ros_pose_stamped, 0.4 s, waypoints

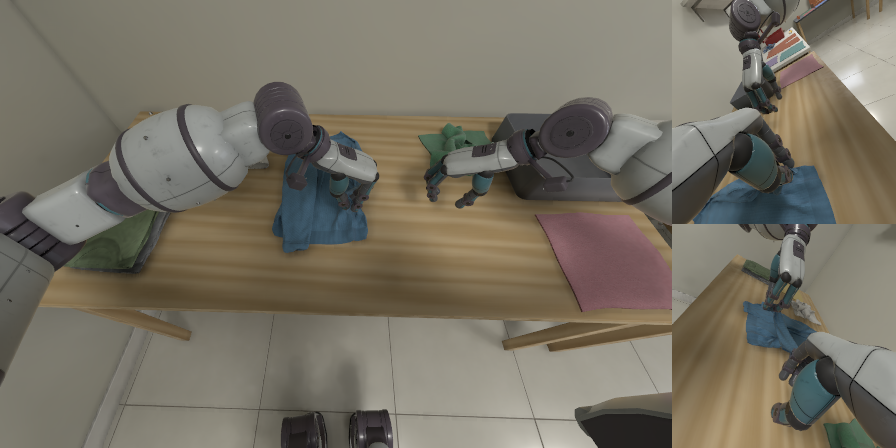R 564 -306 906, 1 0 -100, 50 87 1, 40, tips 21 28 153, 30 88 155, 6 88 155. L 554 -70 924, 1 -1 -100, -16 99 -1, 0, tips 20 -46 154, 32 -62 155, 6 -61 155. Base. Head -5 57. Camera 203 -6 1386, 54 -4 -84, -8 -100 0
right_pose: {position: {x: 0.5636, y: -0.3060, z: 0.9062}, orientation: {x: 0.259, y: 0.966, z: 0.001, w: 0.005}}
right_gripper: {position: 0.0404}
right_thumb: {thumb_x: 0.0213, thumb_y: 0.0276, thumb_z: 0.1533}
right_index: {index_x: 0.0300, index_y: 0.0883, index_z: 0.1546}
right_middle: {middle_x: 0.0060, middle_y: 0.0884, middle_z: 0.1545}
left_pose: {position: {x: 0.5544, y: -0.0703, z: 0.9236}, orientation: {x: -0.080, y: 0.997, z: -0.004, w: 0.002}}
left_gripper: {position: 0.0000}
left_thumb: {thumb_x: 0.0205, thumb_y: -0.0461, thumb_z: 0.1536}
left_index: {index_x: 0.0317, index_y: -0.0622, index_z: 0.1548}
left_middle: {middle_x: 0.0056, middle_y: -0.0614, middle_z: 0.1548}
base: {forward: 0.0000, left: 0.0000, turn_left: 0.000}
head: {pan: -0.080, tilt: 1.000}

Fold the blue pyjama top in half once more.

right_pose: {position: {x: 0.5636, y: -0.3059, z: 0.9063}, orientation: {x: 0.259, y: 0.966, z: 0.001, w: 0.005}}
right_gripper: {position: 0.0403}
right_thumb: {thumb_x: 0.0216, thumb_y: 0.0271, thumb_z: 0.1536}
right_index: {index_x: 0.0298, index_y: 0.0891, index_z: 0.1549}
right_middle: {middle_x: 0.0060, middle_y: 0.0885, middle_z: 0.1546}
left_pose: {position: {x: 0.5768, y: -0.0284, z: 0.9290}, orientation: {x: -0.112, y: 0.994, z: 0.004, w: 0.000}}
left_thumb: {thumb_x: 0.0252, thumb_y: -0.0768, thumb_z: 0.1412}
left_index: {index_x: 0.0282, index_y: -0.0421, index_z: 0.1456}
left_middle: {middle_x: 0.0067, middle_y: -0.0512, middle_z: 0.1493}
base: {forward: 0.0001, left: 0.0000, turn_left: 0.000}
head: {pan: -0.077, tilt: 1.000}
